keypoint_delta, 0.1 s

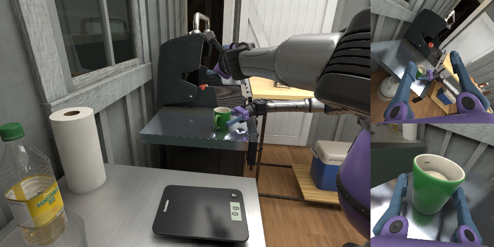R 169 402 981, -93 19 -32, -32 0 95, 100. L 107 96 728, -12 12 99, 55 -82 17, 76. Camera 436, -1 39 92, 100 2 0

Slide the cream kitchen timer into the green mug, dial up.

R503499501501500500501500500 L500500500
